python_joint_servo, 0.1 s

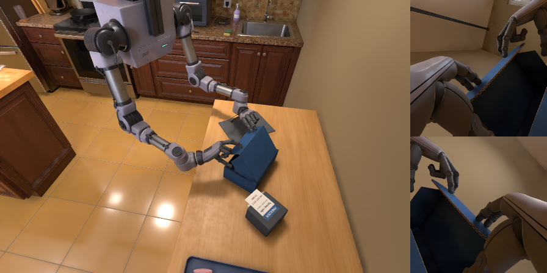R joints 10 6 82 113 -45 -129, 607 -99 150, 85 41 -32, 4 56 83, 85, tips 15 -3 124, 25 97 125, 5 97 125, -11 40 66, -27 37 59. L joints 10 4 83 111 -44 -128, 604 89 148, 86 -40 -33, -5 56 -82, 87, tips 15 4 125, 25 -97 125, 5 -98 125, -11 -40 66, -27 -38 59. Torso joints 620. Base. Camera 859 -647 858, -43 56 -71, 80 60 0
right.servo_j([0.180, 0.105, 1.433, 1.972, -0.785, -2.248])
right.gripper.move(0.085)
right.move_thumb(0.015, -0.003, 0.124)
right.move_index(0.025, 0.097, 0.125)
right.move_middle(0.005, 0.097, 0.125)
right.move_ring(-0.011, 0.040, 0.066)
right.move_little(-0.027, 0.037, 0.059)
left.servo_j([0.166, 0.076, 1.454, 1.935, -0.767, -2.242])
left.gripper.move(0.087)
left.move_thumb(0.015, 0.004, 0.125)
left.move_index(0.025, -0.097, 0.125)
left.move_middle(0.005, -0.098, 0.125)
left.move_ring(-0.011, -0.040, 0.066)
left.move_little(-0.027, -0.038, 0.059)
torso.move(0.620)
base.move(0.000, 0.000, 0.000)

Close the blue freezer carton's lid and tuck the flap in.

right.servo_j([0.181, 0.104, 1.433, 1.969, -0.784, -2.246])
right.gripper.move(0.084)
right.move_thumb(0.016, -0.003, 0.124)
right.move_index(0.025, 0.095, 0.126)
right.move_middle(0.005, 0.098, 0.125)
left.servo_j([0.168, 0.086, 1.499, 1.875, -0.748, -2.150])
left.gripper.move(0.089)
left.move_thumb(0.015, 0.006, 0.125)
left.move_index(0.025, -0.095, 0.126)
left.move_middle(0.005, -0.100, 0.125)
left.move_ring(-0.011, -0.040, 0.065)
